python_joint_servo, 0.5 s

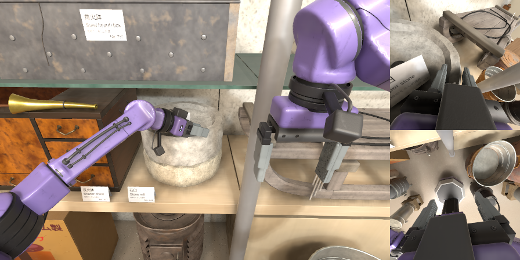R joints 143 40 78 97 81 137 -172, 391 -148 331, 0 0 -100, 0 -100 0, 94. L joints 91 22 105 62 -57 -55 -6, 710 -4 223, 45 -76 -47, -82 -56 12, 39. Torso joints 534. Camera 135 7 555, 87 1 -50, 2 -100 0
right.servo_j([2.497, 0.705, 1.363, 1.699, 1.418, 2.396, -3.004])
right.gripper.move(0.094)
left.servo_j([1.586, 0.392, 1.835, 1.079, -0.990, -0.954, -0.102])
left.gripper.move(0.039)
torso.move(0.534)

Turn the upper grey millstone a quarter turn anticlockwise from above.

right.servo_j([2.501, 0.698, 1.361, 1.689, 1.418, 2.403, -3.014])
left.servo_j([1.692, 0.272, 1.615, 1.039, -1.296, -0.721, 0.306])
left.gripper.move(0.029)
torso.move(0.530)
